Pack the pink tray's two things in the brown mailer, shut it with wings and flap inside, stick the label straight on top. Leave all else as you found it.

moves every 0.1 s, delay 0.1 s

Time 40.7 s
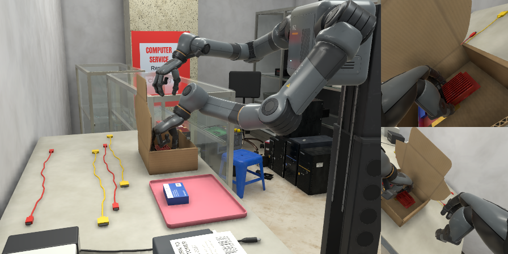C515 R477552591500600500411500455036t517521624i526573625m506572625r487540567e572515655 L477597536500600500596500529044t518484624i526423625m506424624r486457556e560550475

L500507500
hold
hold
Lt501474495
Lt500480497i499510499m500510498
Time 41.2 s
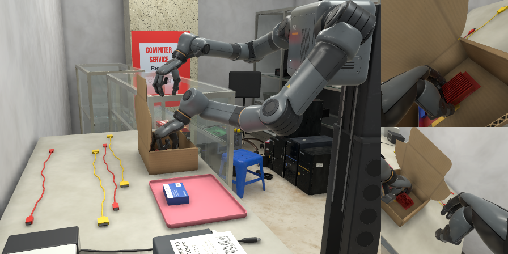C515 R477552591500600500411500455036t517521624i526573625m506572625r487540567e572515655 L477600536500600500596500529044t518484624i526423625m506424624r486457556e561550475

Lt500493500i500503500m500503500
Lt501500500i500499500m500499500
Lt501501500i500498500m500499500
Lt501501500i500498500m500498500
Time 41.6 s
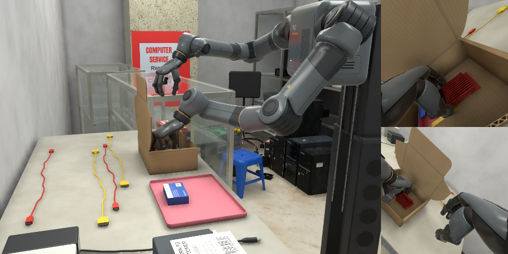C515 R477552591500600500411500455036t517521624i526573625m506572625r487540567e572515655 L477600536500600500596500529047t517486624i526423625m506423625r486457556e561550475

Lt500502500i500498500m500498500
Lt500506500i500495500m500494500r500501502
Lt499509500i501491500m500491500r500501505
Lt499506500i501493500r500501505
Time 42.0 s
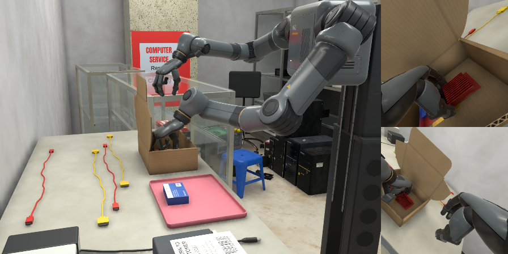C515 R477552591500600500411500455036t517521624i526573625m506572625r487540567e572515655 L477600536500600500596500529053t518488624i527419625m506420625r486457557e561550475

Lr500501505
Lr500501505
L500499500r500501505
L500497500
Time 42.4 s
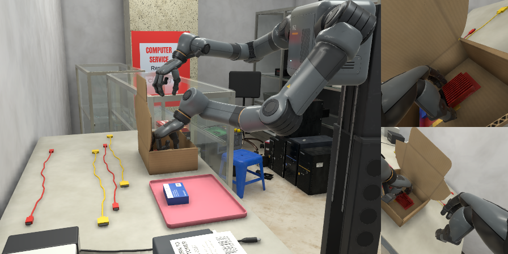C515 R477552591500600500411500455036t517521624i526573625m506572625r487540567e572515655 L477600536500600500596500529066t517494624i527413625m506412625r487459563e561550475

L500491500
L501484500
L501473500
L501462499
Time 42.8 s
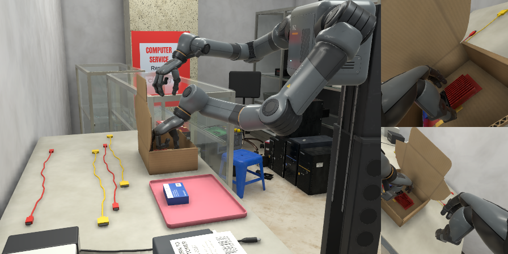C515 R477552591500600500411500455036t517521624i526573625m506572625r487540567e572515655 L477596536500600500596500529066t517495624i527413625m506412625r487459567e560550475

L502453495e492493494
L505451488e493493489
L510467471500500499500e505499477
L516486454e518505464
